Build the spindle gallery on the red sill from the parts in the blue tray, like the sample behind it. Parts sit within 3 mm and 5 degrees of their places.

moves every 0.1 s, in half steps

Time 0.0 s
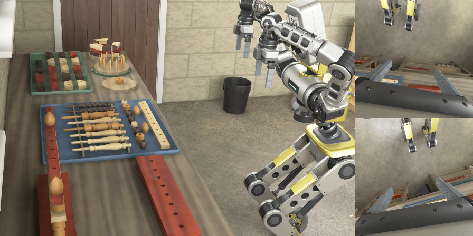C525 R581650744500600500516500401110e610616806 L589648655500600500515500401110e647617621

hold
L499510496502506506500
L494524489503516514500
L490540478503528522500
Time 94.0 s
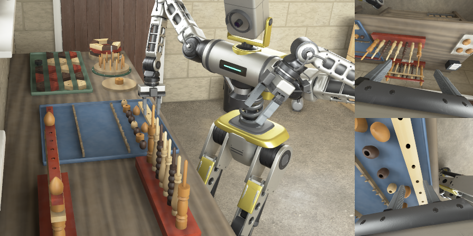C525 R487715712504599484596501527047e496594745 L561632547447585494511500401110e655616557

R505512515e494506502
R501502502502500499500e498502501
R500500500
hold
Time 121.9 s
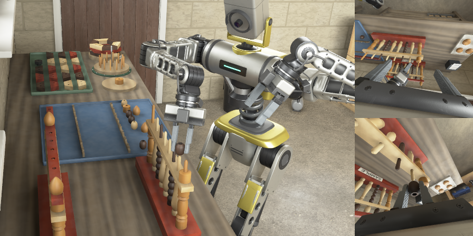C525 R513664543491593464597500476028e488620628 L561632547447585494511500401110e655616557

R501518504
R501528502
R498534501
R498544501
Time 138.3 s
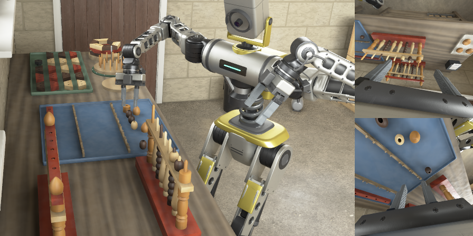C525 R465693682500593463597491477038e505628761 L561632547447585494511500401110e655616557

R497564620501500510500e600496525
R498566617499502511500e587504514
R500564610501502510500
R500558585
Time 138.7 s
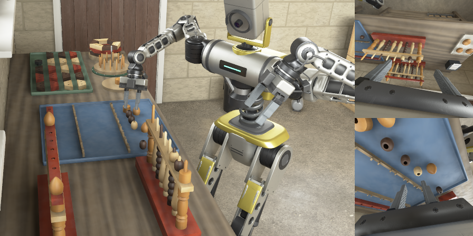C525 R464707707493593463597498476038e523629764 L561633547447585494511500401110e655617557

R499548553501500504500
R498528526
R499510509501500502500
hold
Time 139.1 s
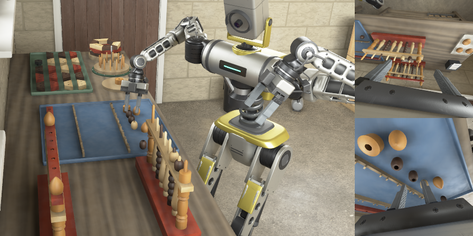C525 R464714714491593464597500476038e525630764 L561632547447585494511500401110e655616557

hold
hold
R501518497e485496499
R503536497e472494497
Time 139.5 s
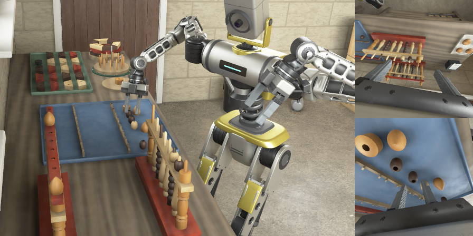C525 R464716714491593464597500476038e524629764 L561632547447585494511500401110e655616557

R501546497e470502498
R499544498e474508498
R500534500e480508498
R500520500e489506499
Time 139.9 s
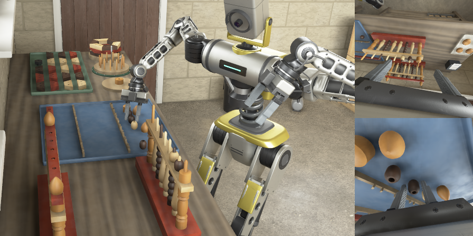C525 R464725713491593464597500476038e519630764 L561632547447585494511500401110e655616557

R500508500
R500502500
hold
hold
R500500500500500500463
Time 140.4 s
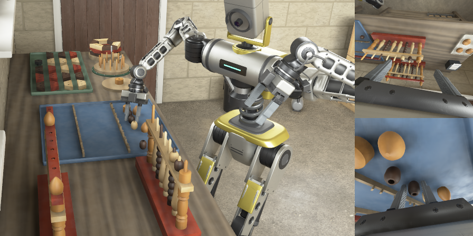C525 R464725713491593464597500476038e518631764 L561632547447585494511500401110e655616557

hold
hold
hold
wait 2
R500472500
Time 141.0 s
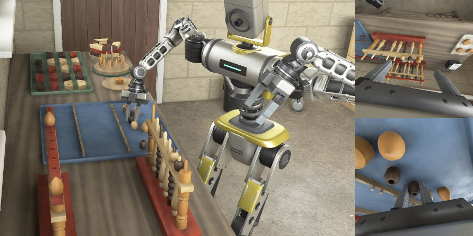C525 R464725713491593464597500476027e518631764 L561632547447585494511500401110e655616557

R497446492
R490432459
R481434420499502498500e469490496
R474444393499504498500e434502487
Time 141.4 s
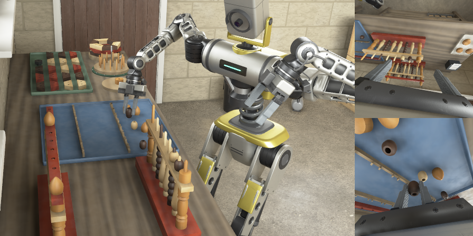C525 R462711702491593464597500475027e517627764 L561633547447585494511500401110e655616557

R470454381500504500500e416510483
R471458374500504500500e399514471
R473458374e393518459
R480458374499504498500e391520449
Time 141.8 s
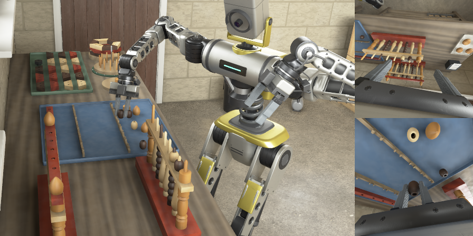C525 R456702676490593465596500473027e497629758 L561632547447585494511500401110e655616557

R483458372499506498500
R490458372
R497458374500504500500
R505454373500504500500
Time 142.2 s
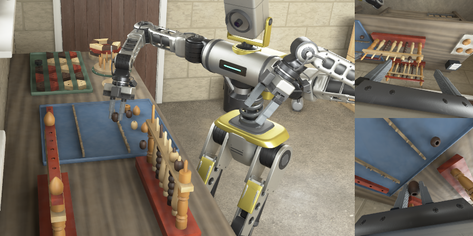C525 R454691645490593465595499470027e469632736 L561632547447585494511500401110e655616557

R513454373500506500500
R523454376
R532456379497504499500e444486380 Le500500500
R544456381497504499500e456480378
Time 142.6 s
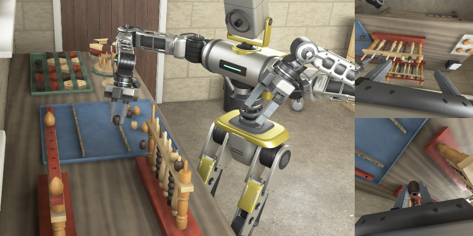C525 R459683622489593465594498467027e459631717 L561632547447585494511500401110e655616557

R551454385500504500500e468476369
R561456388500504500500e480476369
R569458394500504500500e494472371
R577458399498504501500
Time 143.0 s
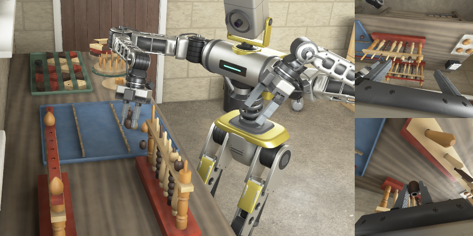C525 R473674599488593466593499464027e454626689 L561632547447585494511500401110e655616557

R582458402498504501500
R588462406
R594464410499502503500e542470382
R594466417499504503500e553468389
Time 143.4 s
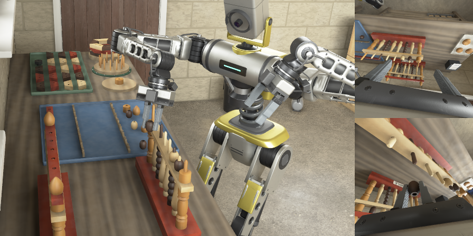C525 R492666579486593466592500461027e460620662 L561632547447585494511500401110e655616557

R590472423e557472402
R568488440
R546502461498502501500
R521506482
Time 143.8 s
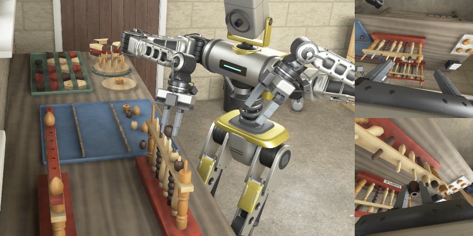C525 R505664568485593466591500459027e470616646 L561632547447585494511500401110e655616557

R508504493
hold
hold
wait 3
R499508503
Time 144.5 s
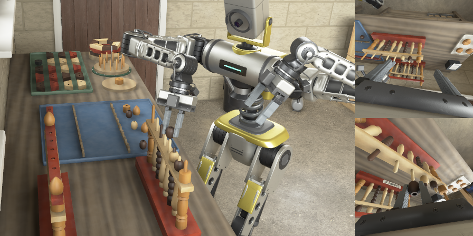C525 R505664568485593466591500459027e471617645 L561632547447585494511500401110e655616557

R501516502
R501526502
R501534502
R500544500
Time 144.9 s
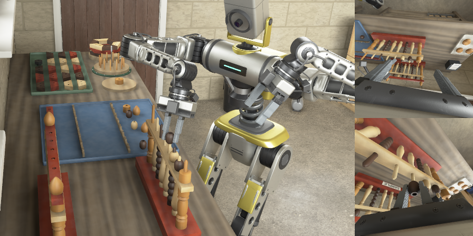C525 R505670568485593466591500459027e470619645 L561632547447585494511500401110e655616557

R500550500
R500540500
R500524500
R500510500
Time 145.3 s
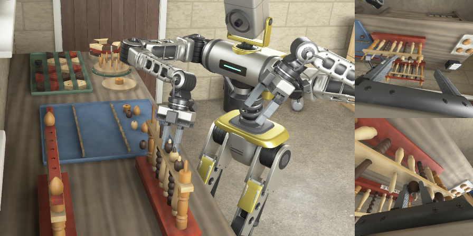C525 R505678568485593466591500459027e470624644 L561632547447585494511500401110e655616557

hold
hold
R500500500500500500511
hold
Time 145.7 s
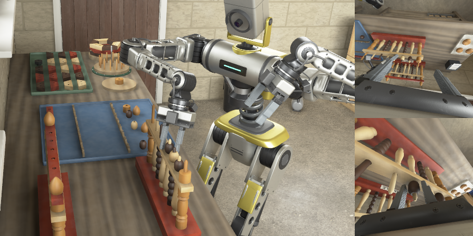C525 R505678568485593466591500459038e470624644 L561632547447585494511500401110e655616557

hold
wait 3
R503480508
R503462516
R496450527500498500500e489466523
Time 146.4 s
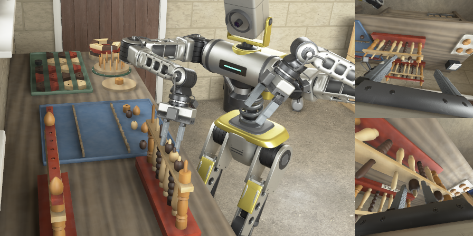C525 R506674570485593466591500459038e469622645 L561632547447585494511500401110e655616557

R484448539500496500500
R463446553499492498500
R444446566501490497500
R432448579501490497500
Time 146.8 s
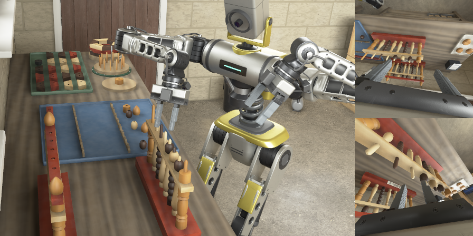C525 R499662580487593465593499464038e463617658 L561632547447585494511500401110e655616557

R429452588501488497500
R430464598501488496500
R435478605501488496500e477508629
R441494611501490497500
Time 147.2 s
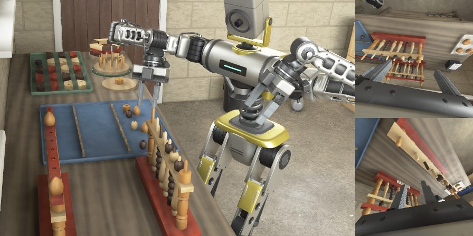C525 R484654601493593464596497472038e455618683 L561632547447585494511500401110e655616557

R446508614501490497500
R454522617501492497500
R458532618501492497500
R465538618502492499500
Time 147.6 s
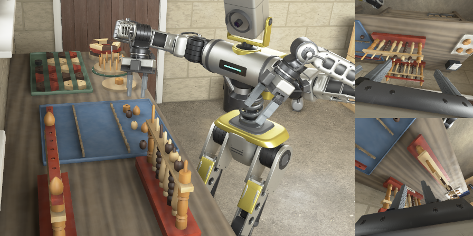C525 R474658625497593463598495479038e458625713 L561632547447585494511500401110e655616557

R469542619504494499500
R471546618502494499500
R473550617502494499500
R477552616502494499500
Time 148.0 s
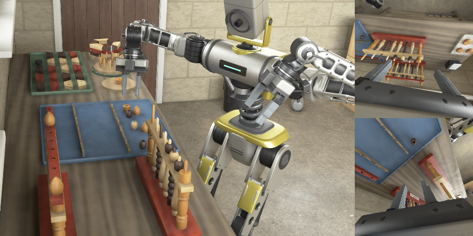C525 R468668651499593464598495483038e474631741 L561632547447585494511500401110e655616557

R480554615500494500500e610518593 Le500500500
R482556614e615518577
R484558613501496502500e615514564
R487560615501494502500e609508545
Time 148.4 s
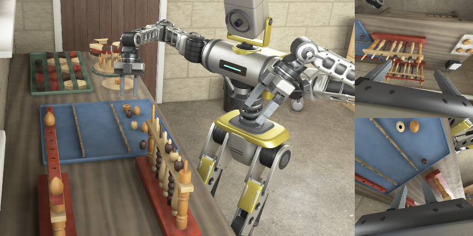C525 R464679675500593463599495487038e498634758 L561632547447585494511500401110e655616557

R489562614501494502500
R488564612501496504500
R492566611501496504500
R494564610501496504500e567508509
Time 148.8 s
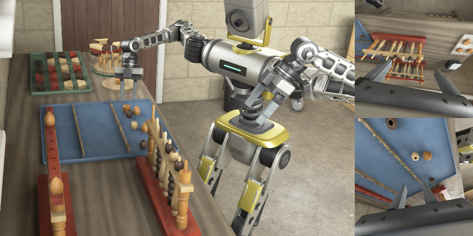C525 R462693699500593463599496490038e518634764 L561632547447585494511500401110e655616557

R494566610501496504500e554514504
R495566608499496504500e542520500
R494566599499496504500
R496560575e506498500
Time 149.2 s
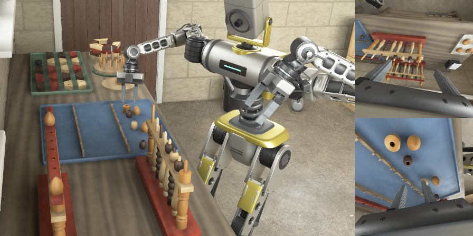C525 R460707721498593462600499493038e528638764 L561632547447585494511500401110e655616557

R497548547e496490501
R499526522e494496500
R500508506e498496501
hold
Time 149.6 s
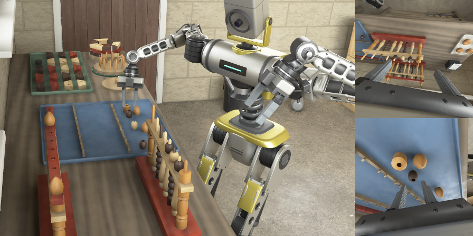C525 R460714728498593463600499493038e527637764 L561632547447585494511500401110e655616557

hold
hold
hold
R499518498501498502500
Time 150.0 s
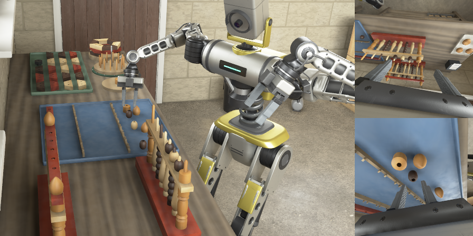C525 R460714728498593463600500493038e527637764 L561632547447585494511500401110e655616557

R499538496e485504499
R499548496e478500499
R499546498e478500499
R500534500e489504499
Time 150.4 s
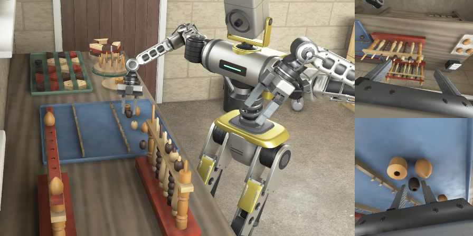C525 R460724727498593463600500494038e523637764 L561633547447585494511500401110e655616557

R501520502e496506499
Re500502500
hold
R499500498
hold
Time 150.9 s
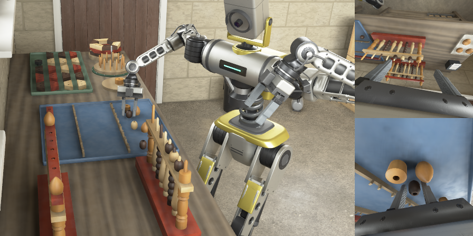C525 R460725727497593463600500494038e522638764 L561632547447585494511500401110e655616557

R500500500498500501462
hold
hold
hold
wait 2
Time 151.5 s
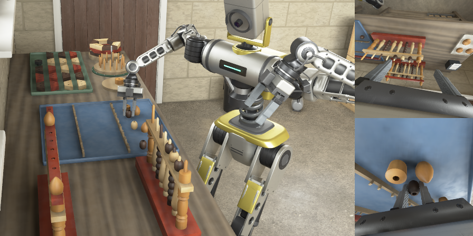C525 R460725727497593462600501494028e522639764 L561632547447585494511500401110e655616557

R500474500
R500446494
R499432460500502500500
R494432422500506500500
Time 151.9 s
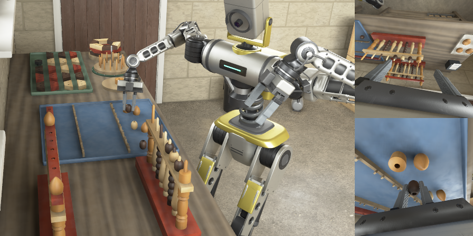C525 R460716724497593462600501493028e524634764 L561632547447585494511500401110e655616557

R491440393500506500500
R491448382499508498500e451490494
R494454377499508498500
R495456375500508500500
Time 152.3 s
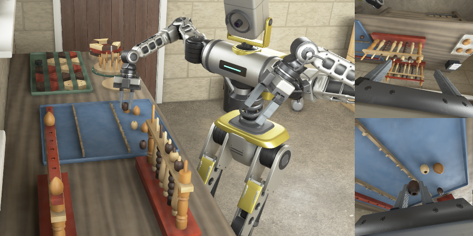C525 R458704700495593463599500488028e514631763 L561632547447585494511500401110e655616557

R497456374500508500500
R499456375497508499500
R504456378497508499500e403512459
R509454378500510500500e399514446
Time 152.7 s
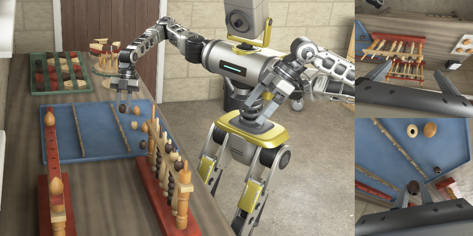C525 R458695673494593463599500483028e495631757 L561632547447585494511500401110e655616557

R511452378500510500500e394510431
R515452378499510498500
R521452378499508498500
R527452381500508500500
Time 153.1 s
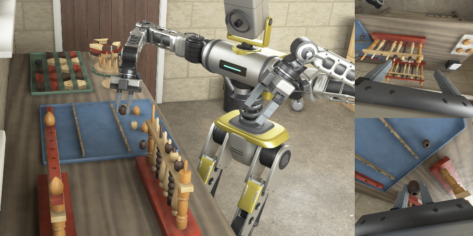C525 R462685648492593464597500477028e472632739 L561632547447585494511500401110e655616557

R534452383500508500500
R538450383498510501500e432480371
R547452384497510499500e447474364
R554456388499508498500e462466361
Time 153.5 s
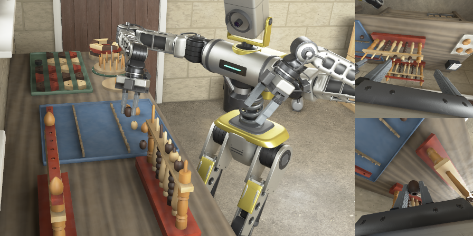C525 R469674623489593465595500470028e457628712 L561632547447585494511500401110e655616557

R562460392500506500500
R568464396500508500500
R575468400498508501500
R581472404498506501500
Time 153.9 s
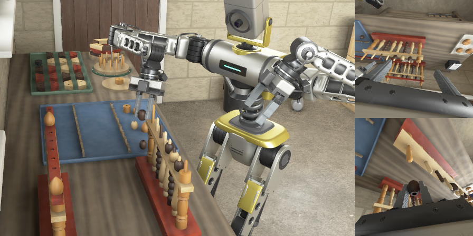C525 R484667600487593466593500464028e455622682 L561632547447585494511500401110e655616557

R583474408498506501500e533468376
R577480416500506500500
R559494437500504500500
R539506459498502501500
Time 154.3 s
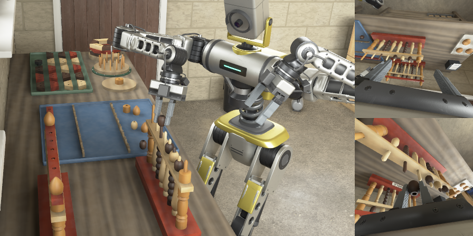C525 R499663583485593467592500460028e463617658 L561632547447585494511500401110e655616557

R519510481
R508504493
hold
R500500500
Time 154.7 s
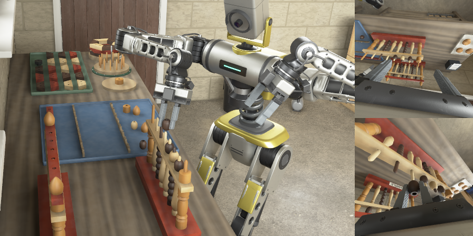C525 R502664580485593466592500460028e464617655 L561632547447585494511500401110e655616557

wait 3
R497508499
R496516499
R497526499
R500534500
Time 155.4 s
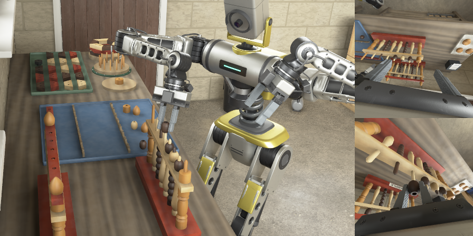C525 R501667580485593466592500460028e464619655 L561632547447585494511500401110e655616557

R500546500
R500550500
R500542500
R500524500
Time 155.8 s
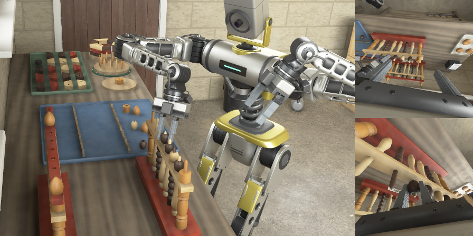C525 R501676580485593466592500460028e463624654 L561632547447585494511500401110e655616557

R500510500
hold
hold
R500500500500502500511
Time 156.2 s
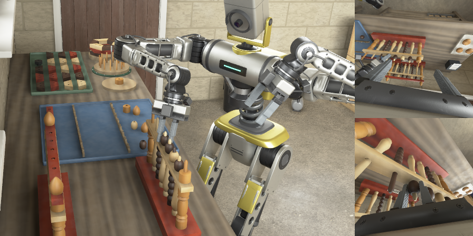C525 R501678580485593466592500460028e463625654 L561632547447585494511500401110e655616557

hold
R500500500500500500500
hold
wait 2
R503482508e499484504
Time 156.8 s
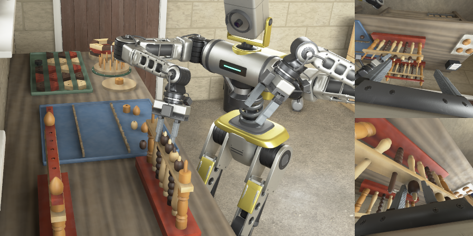C525 R501678580485593466592500460039e463625654 L561632547447585494511500401110e655616557

R503464516e498474511
R498452526499502498500
R486452534501504496500
R466452548502508493500
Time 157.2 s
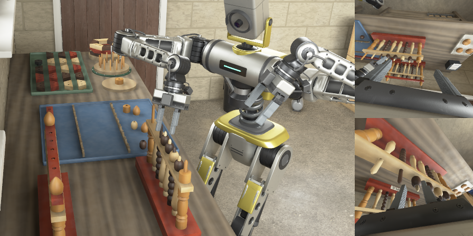C525 R501669585486593466591499458039e462620659 L561632547447585494511500401110e655616557

R449456562505512490500
R436462579506516485500
R428470591505518484500e474500615
R429488601505520484500
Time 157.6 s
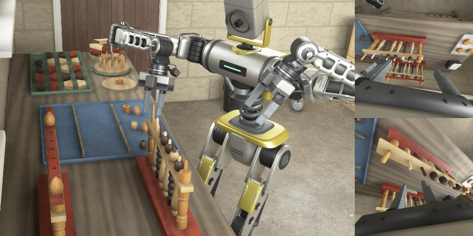C525 R488661601491595470585492449039e456619679 L561632547447585494511500401110e655616557

R435506607506520485500
R443530611508522487500
R449546611508522487500
R458556610508520487500
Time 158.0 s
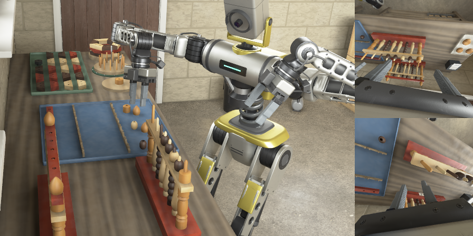C525 R475666624497597475575485436039e456625706 L561632547447585494511500401110e655616557

R461560609509522489500
R466564609507522491500
R468566608508522493500
R472568609508522493500
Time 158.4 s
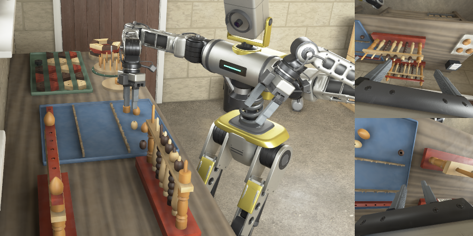C525 R468679648501598480563484424039e466631731 L561632547447585494511500401110e655616557

R478568607509522495500
R485568609508522499500
R492568611509522501500e582498578
R501568612508524506500e587496569
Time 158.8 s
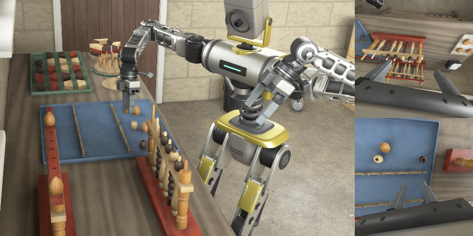C525 R464694671500599486549487414039e482631749 L561632547447585494511500401110e655616557

R509566611510526509500e590488558
R514564609511526513500e589478550
R519562604511524513500e583482537
R514554578508518510500
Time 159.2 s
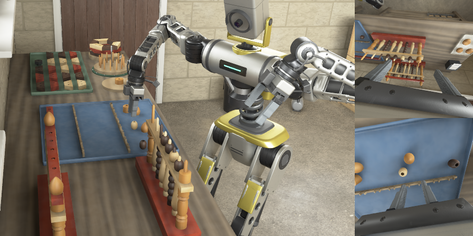C525 R467708694490599493533497406039e501628759 L561632547447585494511500401110e655616557

R509546550504512507500
R503528522
R502510506
R500500500
